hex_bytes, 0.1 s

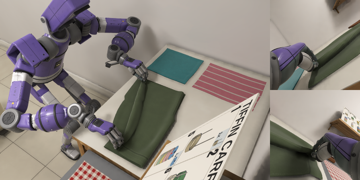R -96 890 634, 53 77 -36, 63 -64 -43, 0, tips 19 45 121, 22 61 126, 4 58 126, -13 52 122. L 15 890 1040, 50 79 -35, -65 61 45, 0, tips 18 -46 121, 20 -61 126, 4 -56 125, -12 -52 122. Base. Camera 1744, -2 68 73, 100 3 0

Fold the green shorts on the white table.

7FB7F4800866801800FFF7ED7608478068678217FA83A8138008378017FB80A801785801800FFF7E88A08418027A08277FA7C68148007D9800800800800
